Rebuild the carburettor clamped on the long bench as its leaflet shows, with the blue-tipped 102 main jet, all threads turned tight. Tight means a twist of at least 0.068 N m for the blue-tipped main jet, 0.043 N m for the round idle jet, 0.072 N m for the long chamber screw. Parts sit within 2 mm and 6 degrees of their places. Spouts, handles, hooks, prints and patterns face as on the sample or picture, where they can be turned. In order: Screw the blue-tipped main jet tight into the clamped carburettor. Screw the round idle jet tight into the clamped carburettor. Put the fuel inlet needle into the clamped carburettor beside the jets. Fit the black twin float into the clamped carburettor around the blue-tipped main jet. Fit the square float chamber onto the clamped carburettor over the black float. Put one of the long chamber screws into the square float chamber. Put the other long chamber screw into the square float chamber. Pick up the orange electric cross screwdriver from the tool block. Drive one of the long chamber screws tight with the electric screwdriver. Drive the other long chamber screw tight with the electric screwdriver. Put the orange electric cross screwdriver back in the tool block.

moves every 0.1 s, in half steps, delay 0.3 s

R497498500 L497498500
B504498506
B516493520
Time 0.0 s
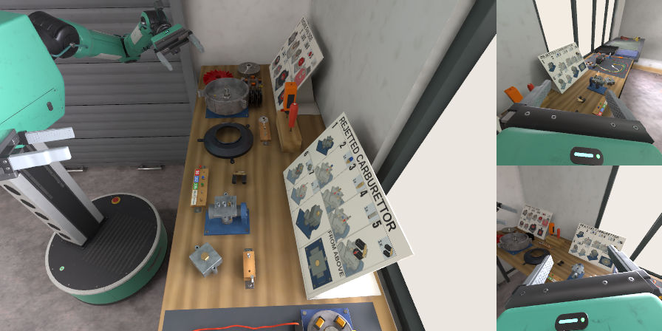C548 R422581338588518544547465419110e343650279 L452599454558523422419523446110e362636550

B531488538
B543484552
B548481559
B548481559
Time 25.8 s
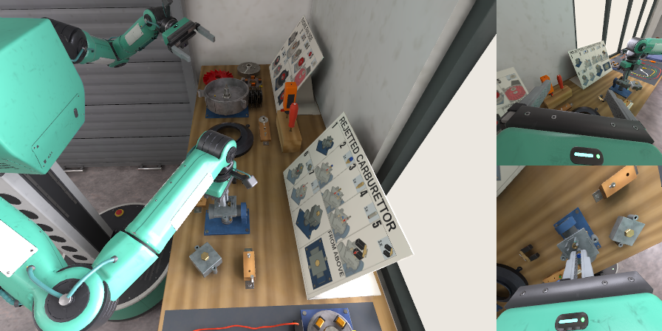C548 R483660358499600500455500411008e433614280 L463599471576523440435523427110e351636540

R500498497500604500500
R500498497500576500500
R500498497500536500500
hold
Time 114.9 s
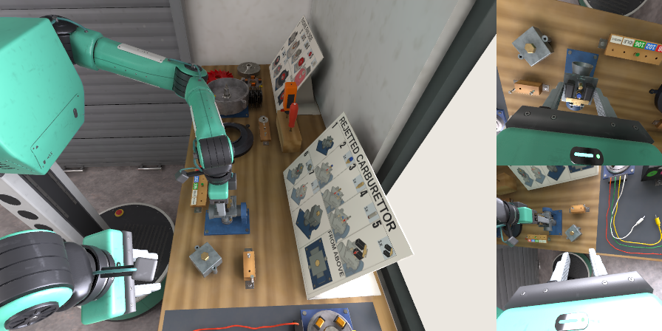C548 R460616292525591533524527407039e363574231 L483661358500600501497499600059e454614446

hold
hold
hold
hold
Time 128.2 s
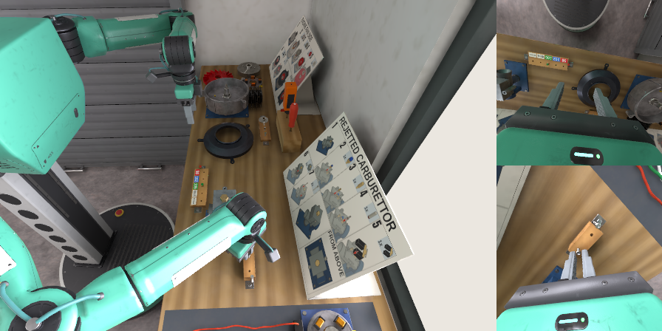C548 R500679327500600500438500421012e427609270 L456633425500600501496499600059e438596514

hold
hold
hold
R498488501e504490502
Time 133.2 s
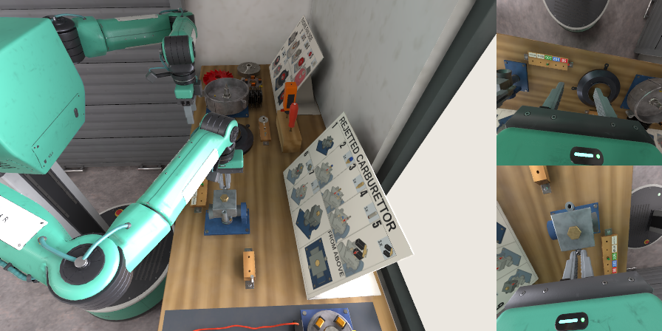C548 R484656369499600499400499496008e440603288 L456633426500600501496499600059e438596514

hold
hold
R497486500500498500500
R497474497500492500500
R502458486500466500500
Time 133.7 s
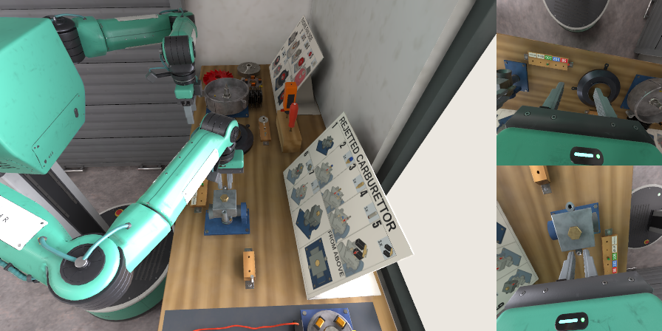C548 R484656369499600499400499496017e440603288 L456633425500600501496499600059e438596514

R507452471500440500500
R514458447502420499500
R520472430502412499500
R521488421500408500500
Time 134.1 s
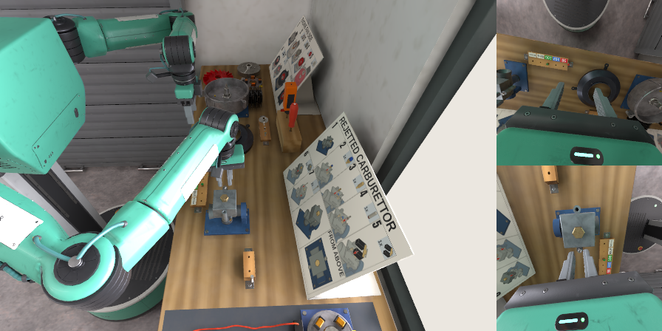C548 R484650367499600499402499479017e440600287 L456633426500600501496499600059e438596514

R523498420500408500500
R523504420500408500500
R523506420500406500500
R523508420500406500500
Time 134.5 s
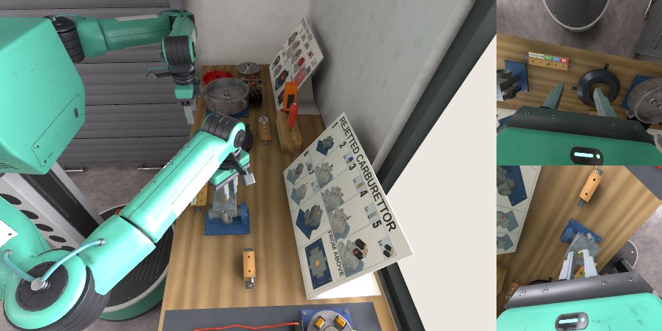C548 R489646353500600499435499424017e436595278 L456633425500600501496499600059e438596514

R524512422500408500503
R523516423500406500500
R521522424500406500500
R519530428500408500500
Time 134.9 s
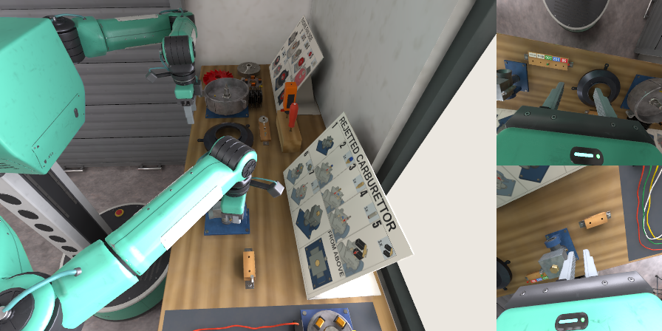C548 R494647338500600500489500401017e430594270 L456633425500600501496499600059e438596514

R520540432499408498500e486506486
R518550442499406498500e491510492
R514560450500408500500e497520500
R509568467500410500500e497524503
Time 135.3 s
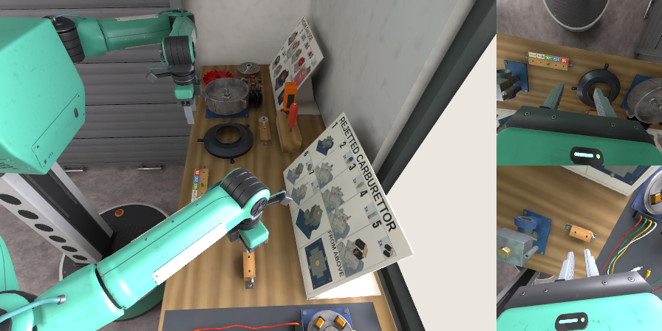C548 R500653320499600500562501421020e426595264 L456633425500600501496499600059e438596514

R505568478500416500500
R502552490500434500500
R500534497500458500500
R498514501499480498500
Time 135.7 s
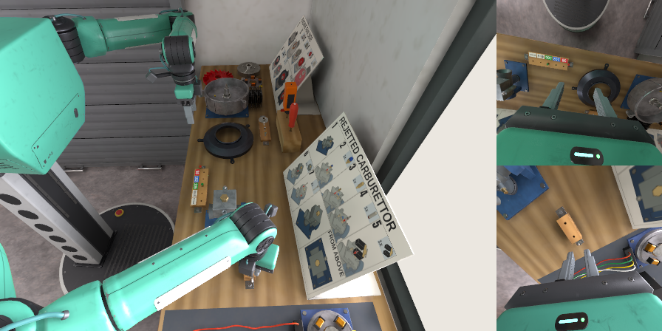C548 R503667310499600500597501477020e424598263 L456633425500600501496499600059e438596514

hold
R497498500
R497498500500500500500
hold
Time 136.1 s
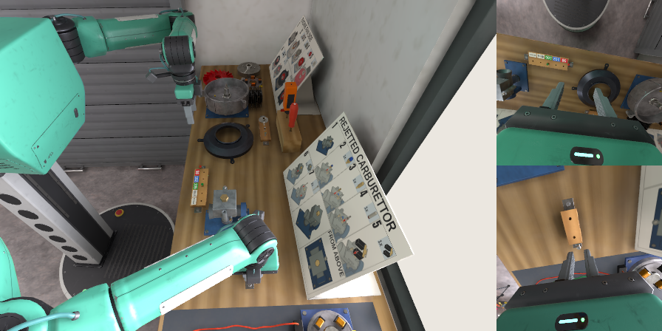C548 R503674309499600500600501504020e424602264 L456633425500600501496499600059e438596514

hold
R498508501
R500518503
R500522503
R500518503
R498510501
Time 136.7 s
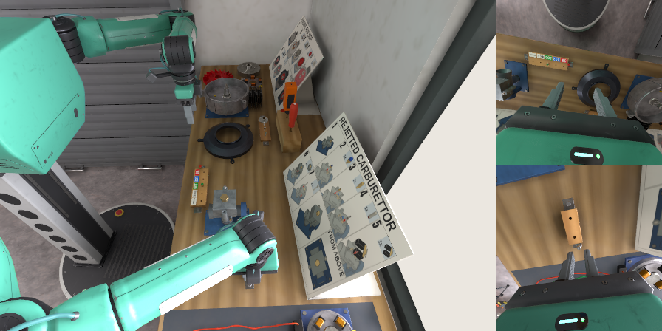C548 R503674309499600500600501504020e424602264 L456633425500600501496499600059e438596514

hold
hold
hold
hold
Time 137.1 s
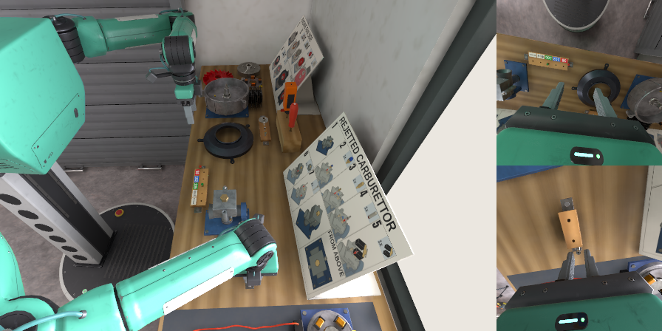C548 R504679310499600500600501504020e424604265 L456633425500600501496499600059e438596514

R497498503
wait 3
R498498501500500500496
hold
R498498501500500500496
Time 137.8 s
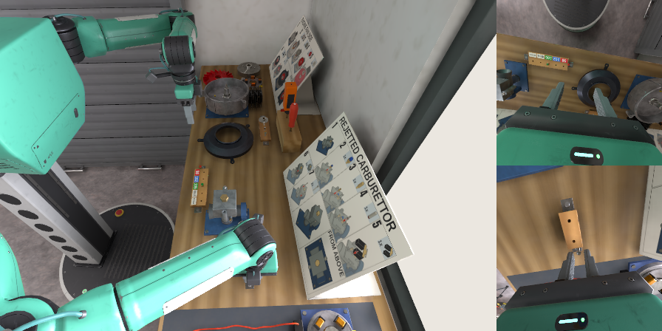C548 R503679310499600500600501504020e424604265 L456633425500600501496499600059e438596514

hold
R497498500500500500497
hold
R498498501500500500497
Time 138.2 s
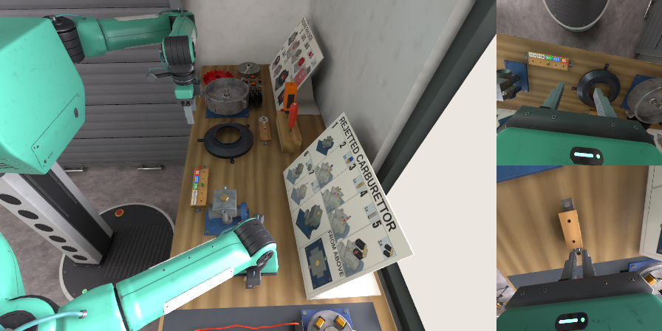C548 R504679310499600500600501504012e424604265 L456633425500600501496499600059e438596514

R498498501
hold
hold
R497486500
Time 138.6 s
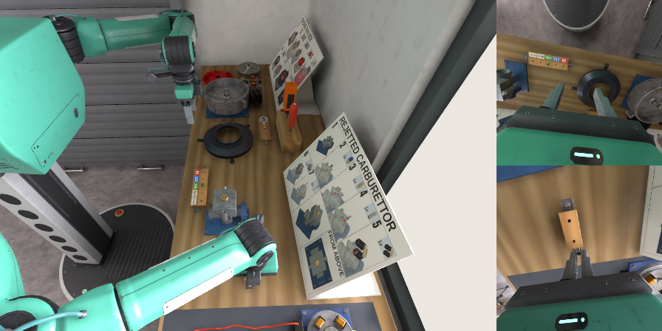C548 R503679310499600500600501504008e424604265 L456633425500600501496499600059e438596514

R497474500
R498460501
R495452504
R491448515
R483450529
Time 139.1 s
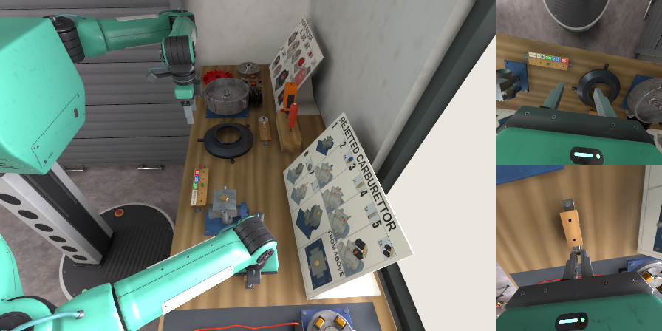C548 R503676310499600500600501504008e424603264 L456633425500600501496499600059e438596514

R473446550
R464444567
R459442577
R459442579
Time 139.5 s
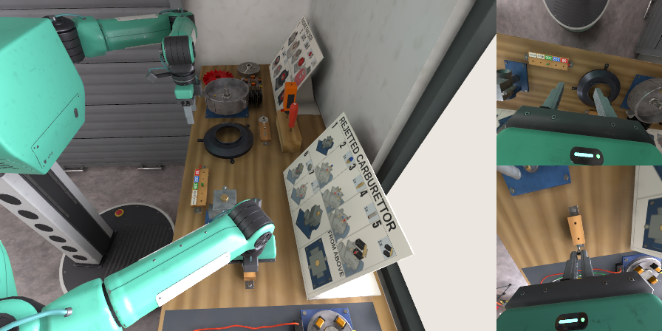C548 R502667313499600500600501504008e424599263 L456633425500600501496499600059e438596514

R459444579
R459446577
R462454571
R468464562
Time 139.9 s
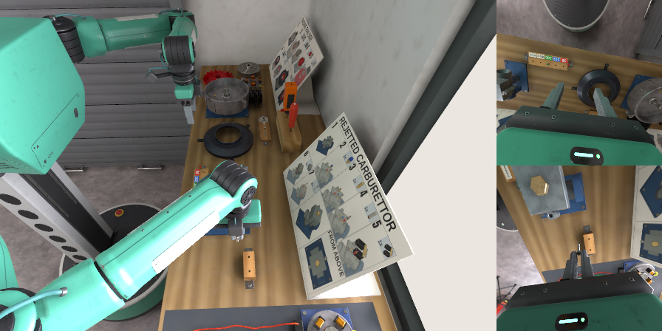C548 R493653330499600499600501504008e426595265 L456633425500600501496499600059e438596514

R477478544
R484492525
R492498512
hold
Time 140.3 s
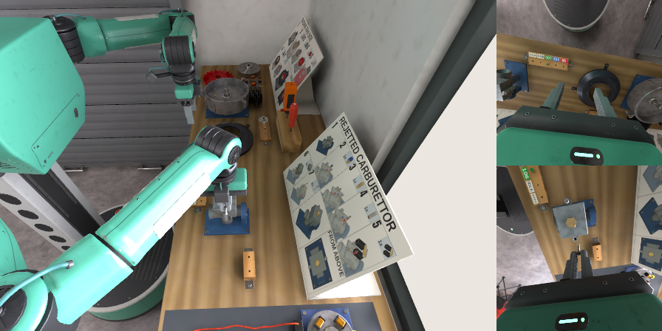C548 R486645343499600499600501504008e430591269 L456633425500600501496499600059e438596514

hold
hold
R497508497502500499500
R497518497
R496520498502500499500
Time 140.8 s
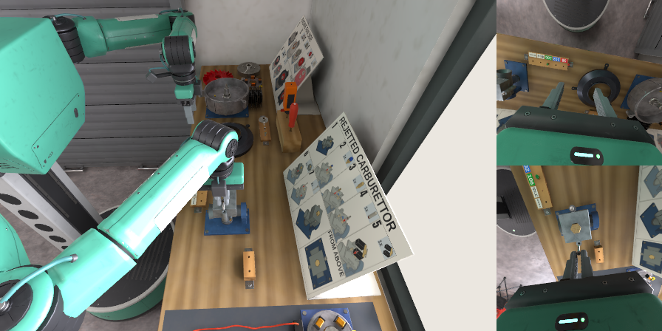C548 R485644347499600500600501504008e431591271 L456633425500600501496499600059e438596514

R497518500e500502500
R500524500
R500530500
R497530500
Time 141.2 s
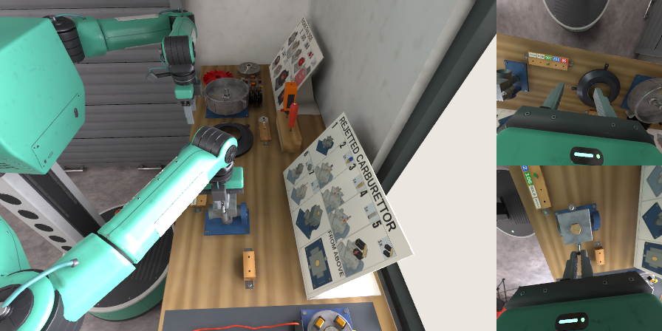C548 R484648346500600501600500504008e431593270 L456633425500600501496499600059e438596514

R497524500
R498518501
R498512501
hold
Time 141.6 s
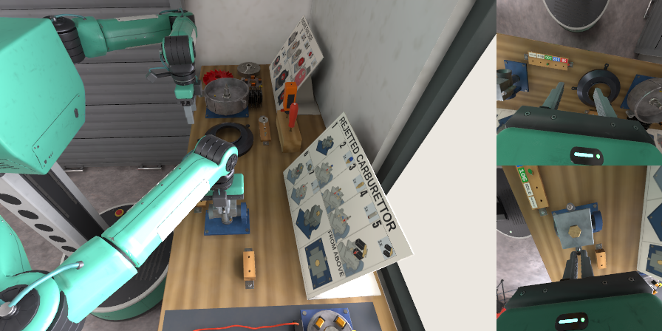C548 R484654346500600501600500504008e430595270 L456633425500600501496499600059e438596514

hold
R497502500
hold
hold
hold
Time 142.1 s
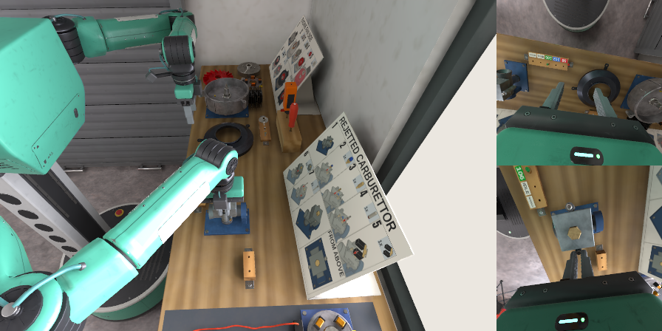C548 R484656346500600501600500504008e430596270 L455633425500600501496499600059e438596514

hold
hold
R497502500500500500509
hold
hold
